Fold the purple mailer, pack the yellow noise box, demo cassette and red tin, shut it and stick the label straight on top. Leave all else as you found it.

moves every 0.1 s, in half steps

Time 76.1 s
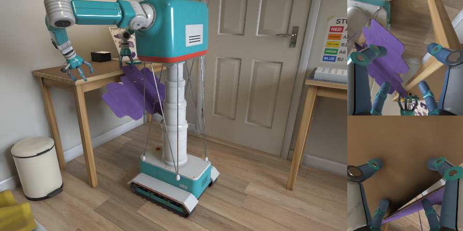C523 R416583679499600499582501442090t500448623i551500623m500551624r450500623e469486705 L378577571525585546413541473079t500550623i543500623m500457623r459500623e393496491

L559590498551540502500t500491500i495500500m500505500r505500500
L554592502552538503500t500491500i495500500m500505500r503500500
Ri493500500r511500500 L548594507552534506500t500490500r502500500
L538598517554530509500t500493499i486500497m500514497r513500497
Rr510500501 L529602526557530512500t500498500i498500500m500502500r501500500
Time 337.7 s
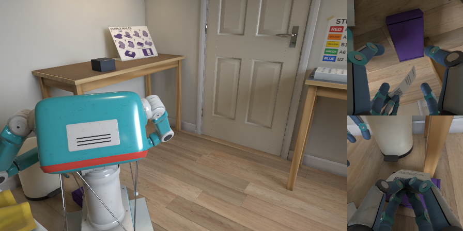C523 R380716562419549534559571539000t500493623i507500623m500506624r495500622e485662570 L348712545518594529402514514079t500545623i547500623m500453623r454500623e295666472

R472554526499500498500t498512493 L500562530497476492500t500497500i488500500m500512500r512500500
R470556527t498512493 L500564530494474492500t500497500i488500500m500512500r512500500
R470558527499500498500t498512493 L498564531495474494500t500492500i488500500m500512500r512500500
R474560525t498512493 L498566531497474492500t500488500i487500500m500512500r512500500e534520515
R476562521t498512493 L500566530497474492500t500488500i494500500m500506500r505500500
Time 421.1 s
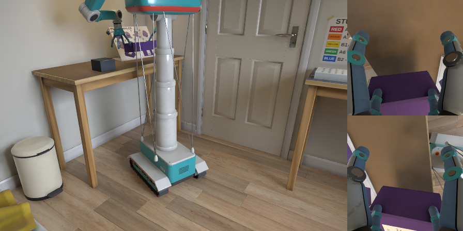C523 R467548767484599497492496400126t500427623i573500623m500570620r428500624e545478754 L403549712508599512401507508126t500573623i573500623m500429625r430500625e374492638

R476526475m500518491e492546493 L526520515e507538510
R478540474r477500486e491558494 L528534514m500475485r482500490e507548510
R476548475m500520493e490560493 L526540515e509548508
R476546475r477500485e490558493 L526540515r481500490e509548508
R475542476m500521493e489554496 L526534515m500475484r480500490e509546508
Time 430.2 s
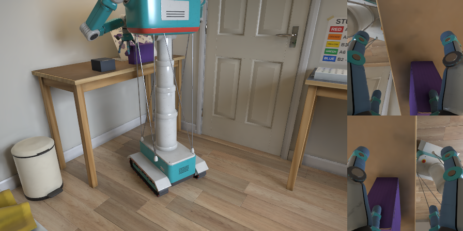C523 R474557762493599492511493401126t500427623i573500623m500573623r428500623e549498758 L420557695506599508401507490126t500573623i573500623m500427623r428500623e371519636

R494498492 L505498506
hold
Lr497500499
Rr497500499 L504496499
R498496494 Lr495500499
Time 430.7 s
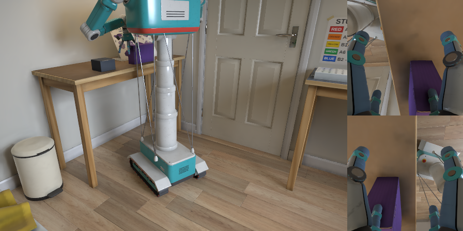C523 R473557761493599492510493401126t500427623i573500623m500573623r430500624e548498758 L420557696506599508401507489126t500573623i573500623m500427623r430500624e372519637

R498492494r496500498 L504492499
R498488497r495500498 L503488500r494500498
R498488497 L503488500
R498488497r492500497 L503490500r493500497
L503492500r492500496
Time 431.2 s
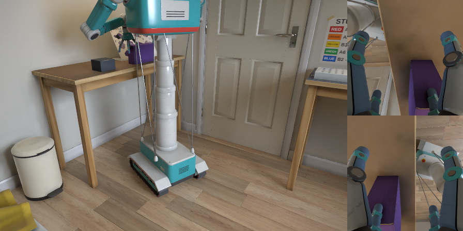C523 R473555761494599492510493401126t500427623i573500623m500573623r431500625e548497759 L420556696506600508401507489126t500573623i573500623m500427623r431500625e372519638

Rr491500496
Rr491500496 Lr491500495
Rr490500496 Lr490500495
Rr490500496 L504494502
R498492497r490500495 L504492502r489500496
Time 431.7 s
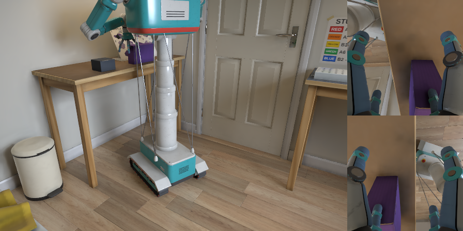C523 R473555761494600492510493401126t500427623i573500623m500573623r429500624e548497759 L420555696506600508401506489126t500573623i573500623m500427623r430500624e372518638

R498490497r490500495 L504488502r489500495
R494486499r489500495 L501484504502502499500
R487484502r488500495 L494482509r490500495
R477486512r489500495 L482486519r489500495
R466490521r489500494 L470490527
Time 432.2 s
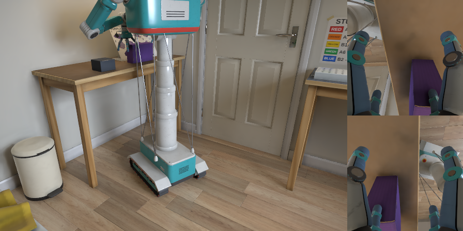C523 R470553764494600492510493401126t500427623i573500623m500573623r428500624e546496759 L417553698506600507401507489126t500573623i573500623m500427623r428500623e371517639

R458494527 L464494532r488500495
R456494528 L462494536
R453494528 L460494537
R453494528r488500495 L464494535
R460498523 L468498531
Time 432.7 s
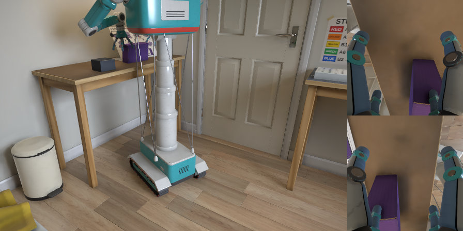C523 R460553773494600492510493401126t500427623i573500623m500573623r427500623e534495760 L406553706506600507401507488126t500573623i573500623m500427623r427500624e368513641

R468500517 L476500525
R477506510 L488504517
R486510501 L496508511
R495512494 L504512502
R504510485 L514510495
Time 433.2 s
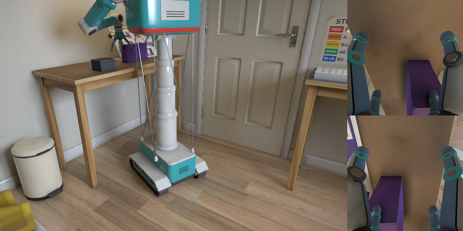C523 R457555775493599492510493401126t500427623i573500623m500573623r426500623e529495759 L403556709506600508401507488126t500573623i573500623m500427623r427500623e368512641

R516506475 L526504485r491500494
R528500464r491500495 L539498476
R533500458r493500495 L547498470
R536504458r493500496 L549502468r492500496
R534510459r493500496 L546506471
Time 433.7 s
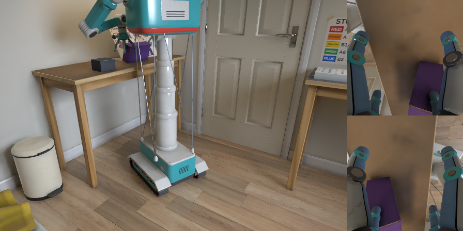C523 R466556768493599493509493401126t500427623i573500623m500573623r426500622e539497759 L412556702505599509401506488126t500573623i573500623m500427623r426500622e369516639

R534512459e537518490 L546510471r493500497
R534516462e536518488 L544516469r492500497
R532522463 L541520472
R531526464r492500497 L538524474
R530530467 L538528477r492500497
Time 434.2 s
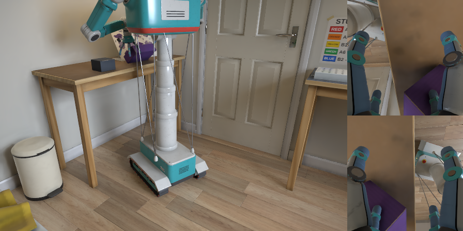C523 R475562760493599492510493401126t500427623i573500623m500573623r428500623e550500757 L422562694506599508401507488126t500573623i573500623m500427623r428500623e373521636

R526534471 L534532479
R521536474 L528534481
R513540480 L519538488r490500496
R504542489 L510542497
R498538494r490500496 L506536501
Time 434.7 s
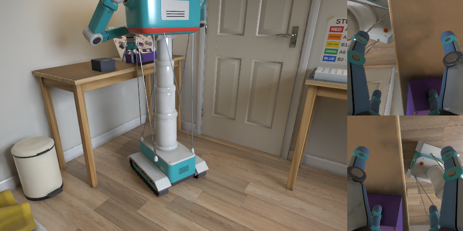C523 R480572756494599492510493401126t500427623i573500623m500573623r428500624e554505754 L427573690506600507401507488126t500573623i573500623m500427623r428500624e376525632

R495528496r490500495 L502528503r490500495
R494522495 L502520503
R495520494 L504518502
R497518492 L504516502r491500495
R497514492 L505512504
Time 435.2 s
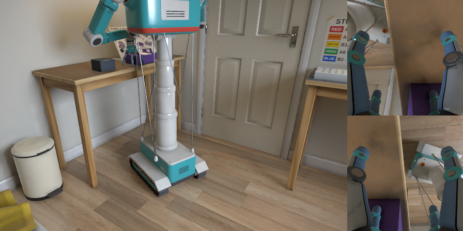C523 R480578757493599492509493401126t500427623i573500623m500573623r427500623e553507752 L426578690506599508401507488126t500573623i573500623m500427623r426500623e377527630

hold
hold
Lr492500496
hold
R495502494
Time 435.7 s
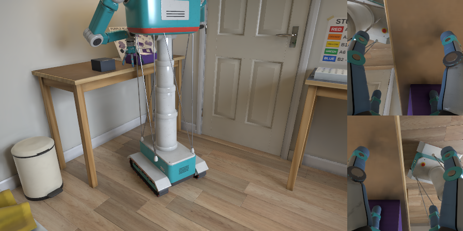C523 R480578757492599493509493401126t500427623i573500623m500573623r427500623e553508752 L427578690506599509401507488126t500573623i573500623m500427623r426500623e378527630

R490500497 L500498507r493500496
R486500501 L494498512
R479498508 L486498518r492500497
R474498512 L481498522
R472498513r491500496 L478496521
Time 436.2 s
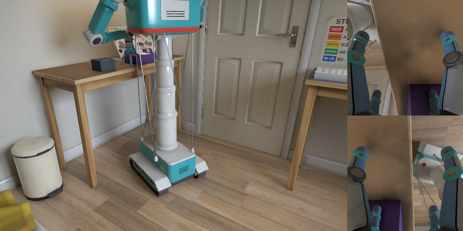C523 R476578760493599492510493401126t500427623i573500623m500573623r428500623e550508753 L423578693506599508401507488126t500573623i573500623m500427623r428500624e377526631

R476496515 L479496518
R485496516 L480494507
R498494517 L482494496r492500495
R509494518r494500497 L484494485r494500496
R516494521r499500500 L484496479r500500499
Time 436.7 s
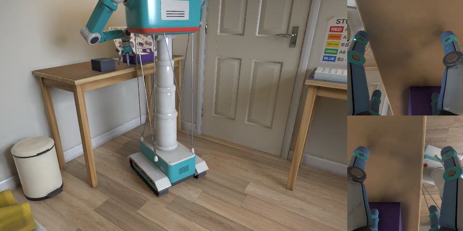C523 R475578764493599492511493401126t500427623i573500623m500573623r420500620e547507754 L418578693506599508401507489126t500573623i573500623m500427623r421500620e374524629

R515496516r506500503 L487498482r505500502
R511498512r507500503 L490498487r506500503
L495498494r505500503
Rr503500501
R502496499
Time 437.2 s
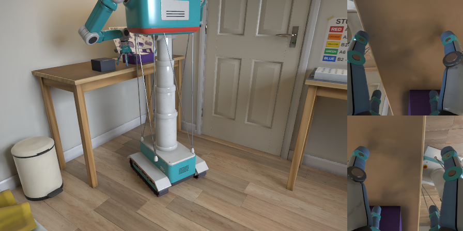C523 R477578767493599492511493401126t500427623i573500623m500573623r427500623e548506754 L416578691506599508401507490126t500573623i573500623m500427623r426500623e372524627

hold
L500494497
R502488499 L498478497501506502500
R503476500 L493458498502514506500
R503464500 L485436496503524510500
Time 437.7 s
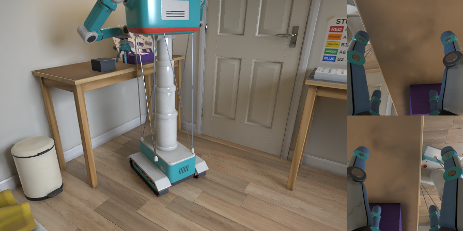C523 R477575767493599492511493401126t500427623i573500623m500573623r427500623e549505754 L415572690504600509400504497126t500573623i573500623m500427623r427500623e370522627

R506454501 L476422491502530513500
R506450501 L461430474502534513500
R507448500 L447444460504536515500e447446472
R509450498 L441466444501534514500e447446452
R514450499 L439482436499534516500
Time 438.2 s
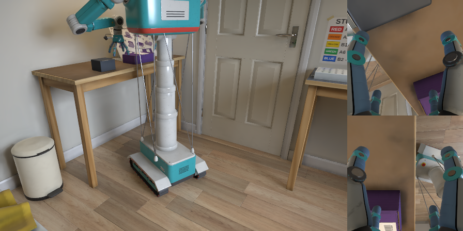C523 R479562767493599492511493401126t500427623i573500623m500573623r427500623e552500757 L402558681494599511404491528126t500573623i573500623m500427623r427500623e358509623

R517450500 L439494428499534516500
R518452497 L439500426499532516500
R519454498 L439502426499534516500
R519456498 L443502430498532514500
R516462498 L454502442498526511500
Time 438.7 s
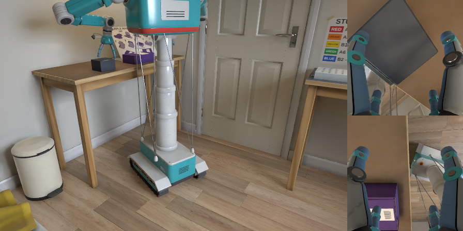C523 R484550767493599492511493401126t500427623i573500623m500573623r427500623e558493758 L386558662484598514419479555126t500573623i573500623m500427623r427500623e350495601

R510472497 L466500458499518508500
R504486499 L483498478499510506500
R503494500 L495498494
hold
hold
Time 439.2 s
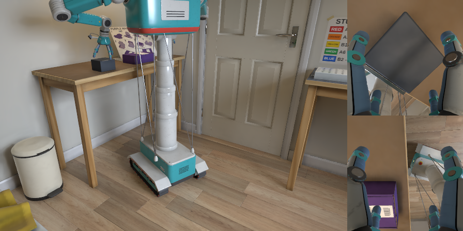C523 R485548767493599492511493401126t500427623i573500623m500573623r427500623e559491759 L383559658482597514424477561126t500573623i573500623m500427623r427500623e349490594

L500504500
L500512500
L500522500
L498528501
L498530501e504514505
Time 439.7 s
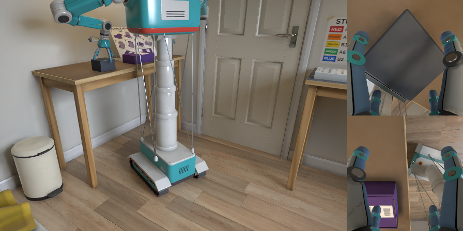C523 R485548767493599492511493401126t500427623i573500623m500573623r427500623e559491758 L382564658482597514424477561126t500573623i573500623m500427623r427500623e350493594

L498528501
L498522501
L500516500
L500508500
hold
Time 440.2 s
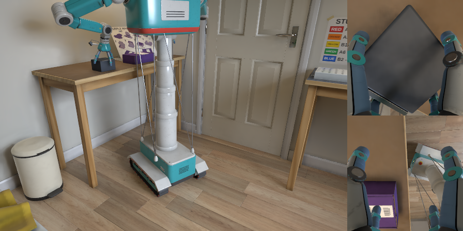C523 R485548767493599492511493401126t500427623i573500623m500573623r427500623e559491759 L382569659482597514424477561126t500573623i573500623m500427623r427500623e351496595

hold
hold
Lt500492500i494500500m500506500r509500500
Lt500490500r510500500
Lt500496500i495500500m500505500r504500499
Lt500503500i495500500m500505500r498500499
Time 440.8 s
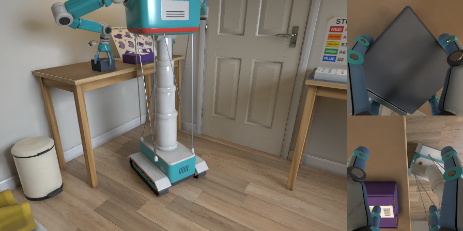C523 R485548767493599492511493401126t500427623i573500623m500573623r427500623e559491759 L382569659482597514424477561122t500569623i567500623m500434623r434500623e351496595

Lt500497502i495500502m500505502r504500502
Lt500490503i488500503m500511503r513500503
Lt500484503i482500503m500518503r520500503
Lt500485503i481500503
hold
Lr519500502
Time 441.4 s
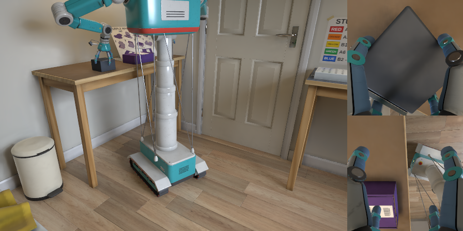C523 R485548767493599492511493401126t500427623i573500623m500573623r427500623e559491759 L382569659482597514424477561110t500568624i564500624m500445626r436500624e351496595

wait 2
L500498503
L497498510
L492498523
L489498538501500502500
L482498559505500504500i480501503m500511501r517501502
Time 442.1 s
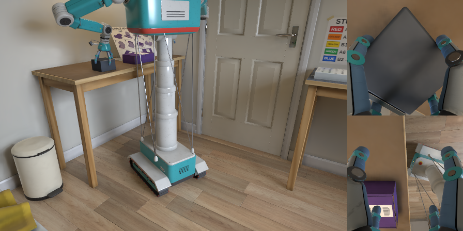C523 R485547767493599492511493401126t500427623i573500623m500573623r427500623e559491759 L381569660482597513424478560110t500565624i566500623m500442625r438500624e351497597

R498500504 L478498574505500504500
L474496582505498504500
L472496589506498505500
L470496593508498507500e505508566
L469496596
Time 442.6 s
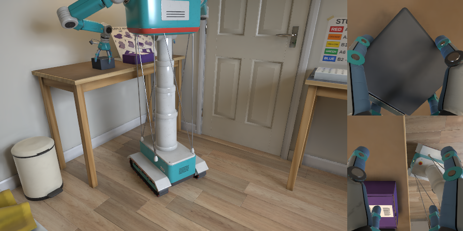C523 R485548767493599492511493401126t500427623i573500623m500573623r427500623e559491759 L376569679479597515423474559110t500565625i566500623m500441625r438500624e352500610

L469496596508500507500
L470496593509498508500
L471496592509498508500
L471496594509498508500t500491501i479499503m500517502r517499502
L471496594509498508500
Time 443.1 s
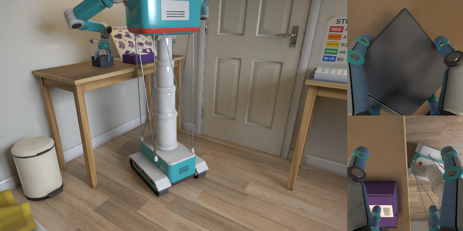C523 R485548767493599492511493401126t500427623i573500623m500573623r427500623e559491759 L369569700476596517424471558111t500563625i567500623m500439625r438500624e355502626

L471496594509498508500
L471494594510498510500i479499503m500516502r517499502
L470496593510498510500i479498503r516498502
L470496593509498508500i479498503m500517502r516498502
L471496592509498508500t500493501i478498503m500519502r516498502
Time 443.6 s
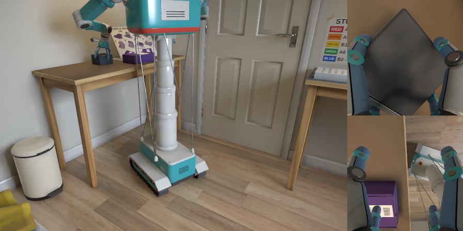C523 R485548767493599492511493401126t500427623i573500623m500573623r427500623e559491759 L362569721472594520425466556111t500562625i567500623m500438624r439500624e361502642

L471496592509498508500i478497503m501518502r516497502
L473496590509498508500i478497503m501517502r516497502
L474496582507498510500t500493501m500516502
L478496574507498510500
L480496560
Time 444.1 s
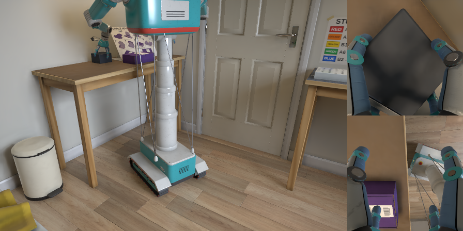C523 R485548767493599492511493401126t500427623i573500623m500573623r427500623e559491759 L356569741468592522425461554107t500558625i568500623m500438624r439500625e373500660

L486496548
L489496536
L492496526506500505500
L494496519
hold
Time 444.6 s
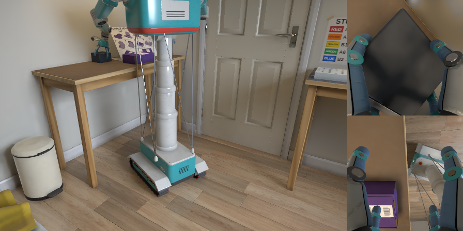C523 R485548767493599492511493401126t500427623i573500623m500573623r427500623e559491759 L354569747468592523426460554106t500557626i568500623m500437624r440500625e380498667

hold
L497496510504498505500
L499496508
hold
hold
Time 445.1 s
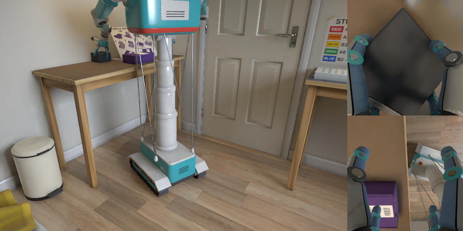C523 R485548767493599492511493401126t500427623i573500623m500573623r427500623e559491759 L353569748467591523425459553105t500556626i568500623m500438624r439500625e381498667

L502496509
L502496513
L503496520
L502496526
L503496528
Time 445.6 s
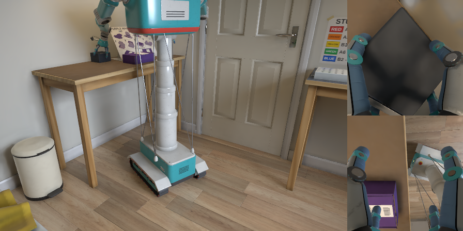C523 R485547767493599492511493401126t500427623i573500623m500573623r427500623e559491759 L352569749467592523425460552105t500556626i569500622m500438624r440500625e386496671

L504496525
hold
hold
hold
hold
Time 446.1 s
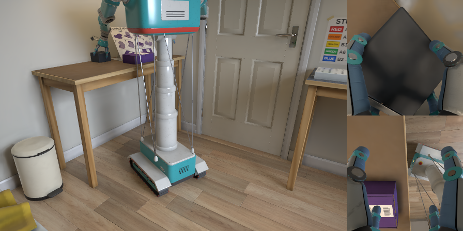C523 R485548767493599492511493401126t500427623i573500623m500573623r427500623e559491759 L351570751466591523425459553105t500556626i570500622m500438624r441500625e390495674

Li477500504
Lt500503501i483500505m500510503r507500502
Lt500511499i494500503m500498501r495500500
Lt500515497i502500501m500490499r488500498
L509496508t500513497i502500501m500488498r486500497
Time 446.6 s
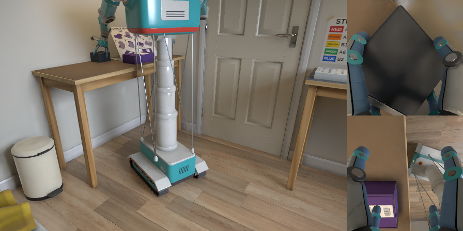C523 R485548767493599492511493401126t500427623i573500623m500573623r427500623e559491759 L351569752466591524426458553117t500565625i573500622m500435625r437500625e391495675

Lr490500498
Li496500503m500496499r496500499
Li493500504
Li492500504
Li491500504m500501500
